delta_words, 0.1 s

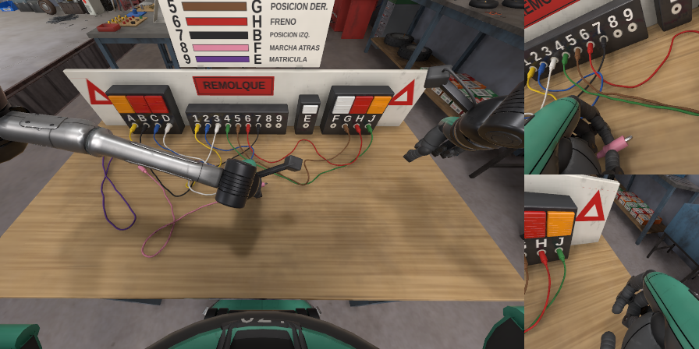R 349 313 307, -16 97 20, 77 0 64, 13, tips 17 27 106, 17 67 108, 6 43 74, -10 40 66, -21 39 60. L -15 428 285, 20 98 5, 26 0 -97, 0, tips 18 -36 105, 19 -56 107, 7 -45 62, -10 -43 56, -22 -42 50. Base. Head 0 46. Camera 451, 0 79 61, 100 0 0

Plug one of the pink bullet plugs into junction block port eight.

R left 1 tipaway 0t500500500i500500500m500500500r500500500l501500499 L right 13 down 14 near 2 tipaway 0 close 1t503482489i503517488m500500500r500501500l501500500 B500500500
